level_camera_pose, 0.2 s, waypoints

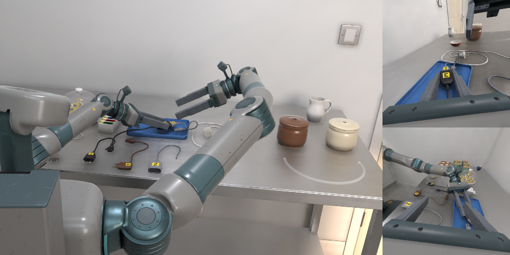R -11 547 1394, -89 46 -2, -2 0 100, 114. L -73 656 1509, 83 39 39, 43 0 -90, 42. Camera 691, 2 40 91, 100 -5 0
R497637598411546498498500600114 L482664627583539539543500410042

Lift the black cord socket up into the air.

R497637598411546499498500600074 L478654619588537529531500405032
